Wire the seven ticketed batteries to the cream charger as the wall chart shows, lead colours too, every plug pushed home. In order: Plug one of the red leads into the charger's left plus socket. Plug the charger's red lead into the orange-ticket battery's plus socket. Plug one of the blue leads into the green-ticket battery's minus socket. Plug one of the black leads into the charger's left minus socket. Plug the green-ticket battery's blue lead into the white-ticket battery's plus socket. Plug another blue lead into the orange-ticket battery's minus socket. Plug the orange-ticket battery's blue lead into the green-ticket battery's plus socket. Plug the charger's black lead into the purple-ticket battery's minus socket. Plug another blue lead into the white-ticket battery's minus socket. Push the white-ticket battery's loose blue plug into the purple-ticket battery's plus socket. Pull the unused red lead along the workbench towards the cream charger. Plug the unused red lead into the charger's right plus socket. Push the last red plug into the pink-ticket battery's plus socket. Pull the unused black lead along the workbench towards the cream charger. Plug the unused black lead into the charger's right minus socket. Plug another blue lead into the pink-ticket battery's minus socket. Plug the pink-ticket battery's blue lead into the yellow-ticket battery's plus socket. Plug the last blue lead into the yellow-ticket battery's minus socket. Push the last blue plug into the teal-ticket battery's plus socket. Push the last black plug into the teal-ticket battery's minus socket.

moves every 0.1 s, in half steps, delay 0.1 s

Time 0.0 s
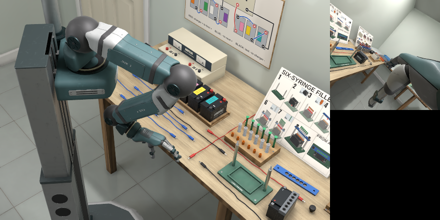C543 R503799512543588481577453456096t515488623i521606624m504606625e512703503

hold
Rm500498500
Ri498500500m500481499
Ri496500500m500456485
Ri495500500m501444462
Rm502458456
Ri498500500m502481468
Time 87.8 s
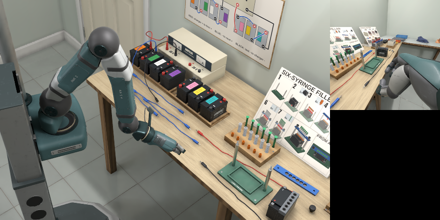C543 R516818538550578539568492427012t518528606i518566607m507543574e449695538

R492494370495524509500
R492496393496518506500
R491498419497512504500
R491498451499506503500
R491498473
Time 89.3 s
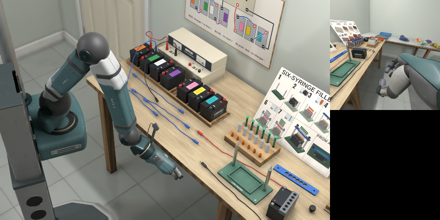C543 R515817509551583525553493416012t518528606i518566607m507543574e443693528

hold
B498500504
B493500513
B488500523
R493500490 B483500533
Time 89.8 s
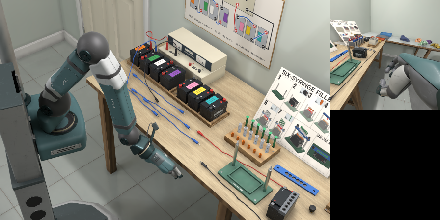C543 R514817511550583526555493416012t518528606i518566607m507543574e442693529

B478499542
R496502491 B473499550
B469499556
B466498563
B463498570
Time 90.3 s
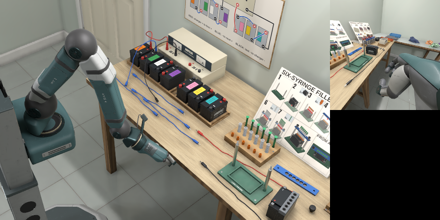C543 R506817527545583534568493427012t518528606i518566607m507543574e432693532

B460497573
R496500488 B459497577
B458497578
B457497578
R499502489 B458497579
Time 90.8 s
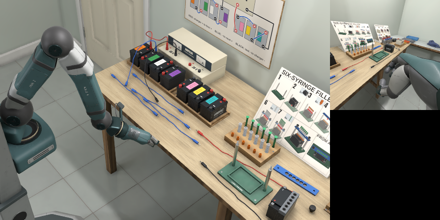C543 R486817550534583545586493449012t518528606i518566607m507543574e413693535

B459497577
B460497573
B462498569
B466498564
B469498558
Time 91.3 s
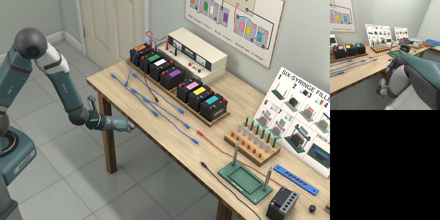C543 R459817567519582553597493476012t518528606i518566607m507543574e395693531

B473498551
B477499542
B482499533
R506502490 B487499524
B491500516
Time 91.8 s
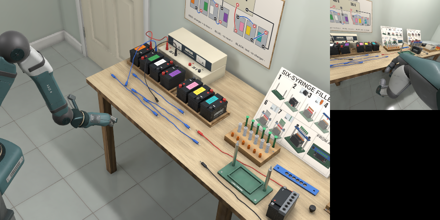C543 R441817573510582556600493494012t518528606i518566607m507543574e384693527

R505502488 B497500507
B504500503
B512500504
B521500508
B529500511
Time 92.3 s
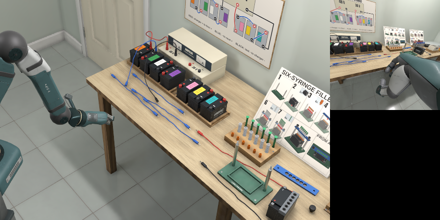C543 R438817576508582556600493496012t518528606i518566607m507543574e382693528

R505502493 B537500513
B544500515
B551500516
B556501518
B561501520
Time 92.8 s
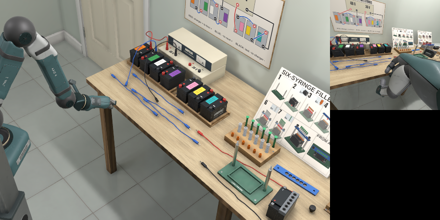C543 R438817602505582556600493501012t518528606i518566607m507543574e385693551

B564501520
B567501521
R505500491 B569501522
B570501522
B569501522
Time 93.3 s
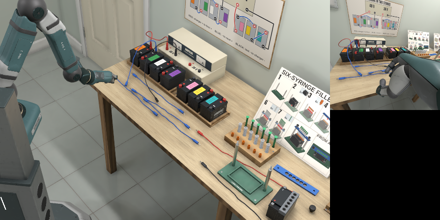C543 R436817644501582557599493509012t518528606i518566607m507543574e386693590

B568501522
B565501521
B562501520
B558501519
R505500493 B552501518
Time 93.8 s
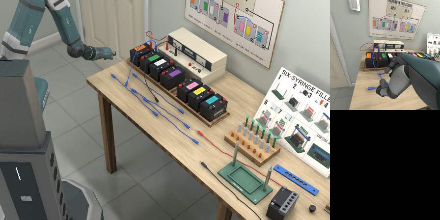C543 R429817688496583556598493517012t518528606i518566607m507543574e384693629

B547501515
B541501512
B533501510
B524501507
B517500504
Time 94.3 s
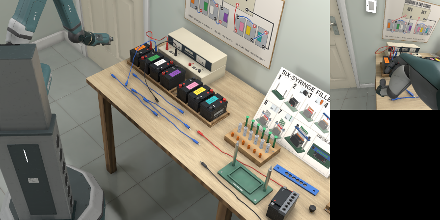C543 R424817716493582556597493523012t518528606i518566607m507543574e382694656

B509500501
hold
hold
hold
R500500500500500500500
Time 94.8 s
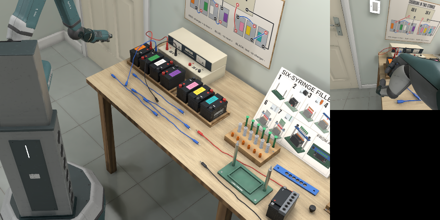C543 R422817721492582556597493524012t518528606i518566607m507543574e381694661

R500500500
hold
hold
R503502496
R514514480498506501500
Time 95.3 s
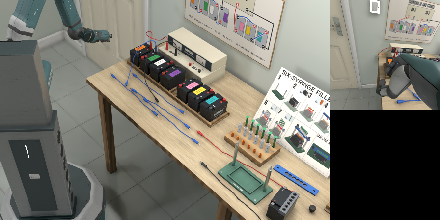C543 R422817721492582556597493524012t518528606i518566607m507543574e381694661

R529528459498510501500
R544544440496516500500
R558554422494520501500
R565560414494524501500
R567562409494524501500
